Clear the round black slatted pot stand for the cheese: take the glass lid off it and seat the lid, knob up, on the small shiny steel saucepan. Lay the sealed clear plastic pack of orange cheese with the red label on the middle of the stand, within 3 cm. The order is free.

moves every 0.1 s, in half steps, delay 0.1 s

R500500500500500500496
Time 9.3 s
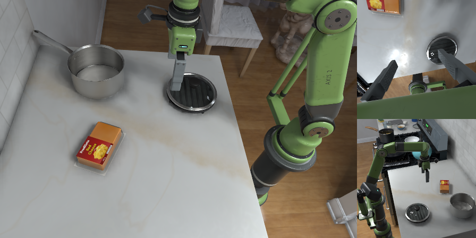C553 R512616371500600500491500600104

R507510510501504502500
R518524526501510504491
R526536540500518508500
R531542549502524514495
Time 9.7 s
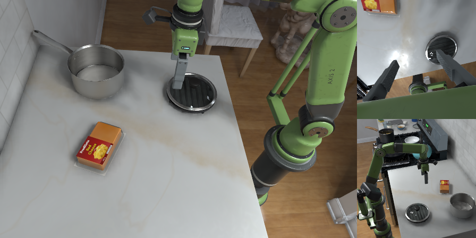C553 R516620375497600500498500600095

R532546553504528520500
R530546554504530522495
R530544554506530521500
R530542554506528521495
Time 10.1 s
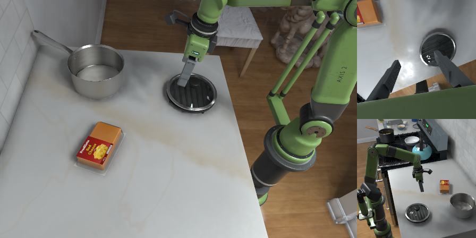C553 R522630387483598505519498598085

R530542554506528521500
R530542554506530521496
R528540552506528519500
R527538550505526517497
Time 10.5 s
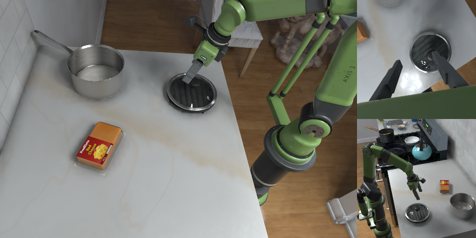C553 R529639398470594514540499592075

R525534545506522513500
R526530538504518507500
R518522526503510503500
R508510512
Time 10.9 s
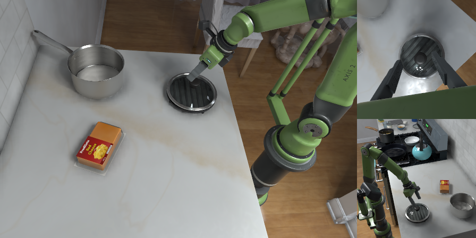C553 R534646406466592520552500586072

R501502504500502500500
hold
R500500500
R500510500502500501500
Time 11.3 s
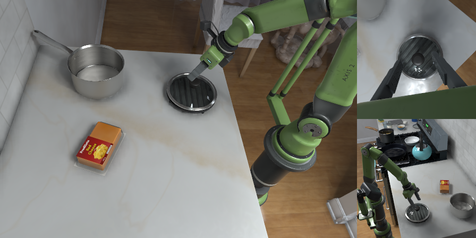C553 R534646407466592521552500585072

R498524501506498507500
R494536502508498514500
R492542502509500518482
R495540504511500518500
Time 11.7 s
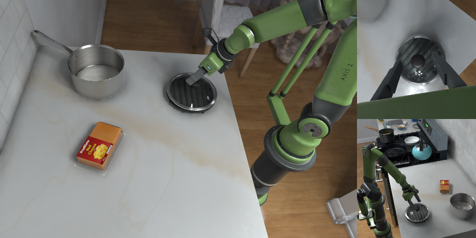C553 R533654407457586526552500585070

R496532501511500516500
R496528501507500510500
R498526501504500505500
R498518501501500502500
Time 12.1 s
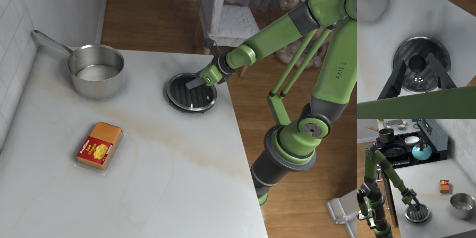C553 R532659407451582530552500585054

hold
hold
R500500500500500500460
R500500500500500500460
R500500500500500500460
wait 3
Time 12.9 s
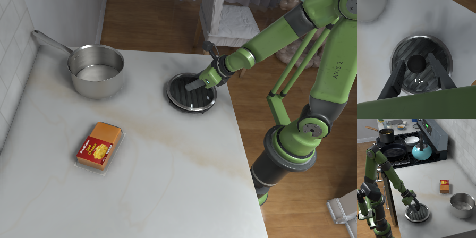C553 R532660407451582530552500585054

hold
R500500500500500500460
R500500500500500500490
R500500500500500500490
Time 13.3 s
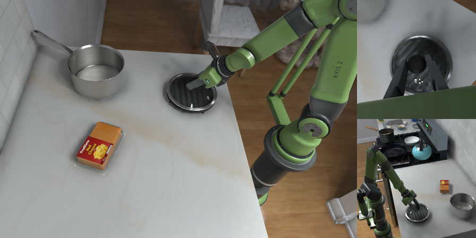C553 R532660407451582530552500585040

R500500500500500500490
R500488500
R500470500
R494446500
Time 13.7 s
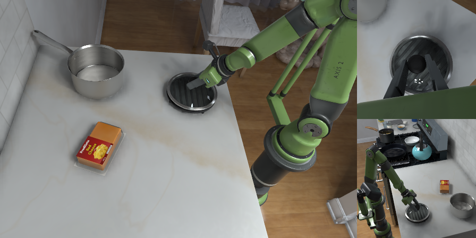C553 R532656407451582530552500585040

R484426501500498500500
R461420503500494500500
R437424504501492502500
R414438504501490502500
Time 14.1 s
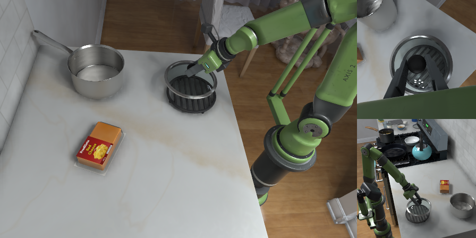C553 R522641408450582527548500588040

R400456506501488502500
R393476506501488502500
R391486505501490502500
R389492505502492501500
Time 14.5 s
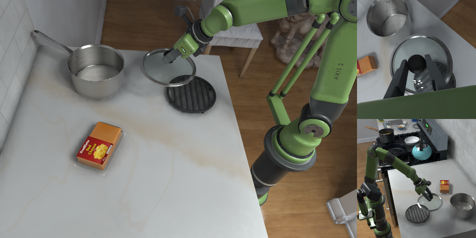C553 R503636409448582524542500591040

R387496506501492502500
R390498507501492502500
R390498509501492502500
R390498507501492502500
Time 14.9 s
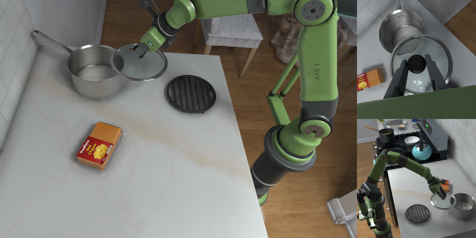C553 R479636410447582521537500593040

R390498507501494502500
R400502508501494502500
R412506507
R427506507501496502500
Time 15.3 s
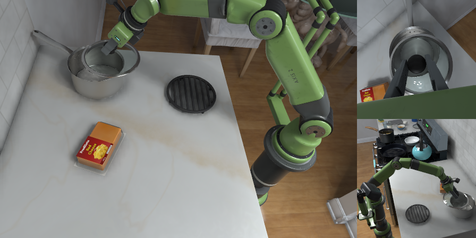C553 R456638411447583518533500595040

R445504504
R468502503
hold
hold
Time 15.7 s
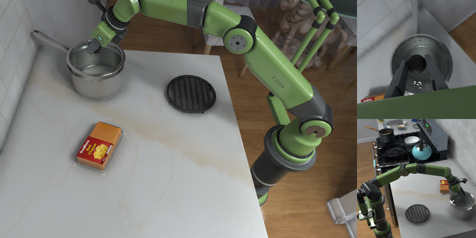C553 R450639412446582518532500595040

hold
hold
R498506501
R496516501
R496520501
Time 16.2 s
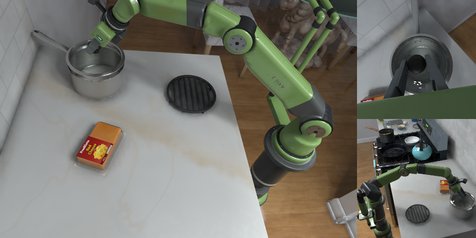C553 R450640412446582518532500595040

R498516501
R500512500
R500508500
hold
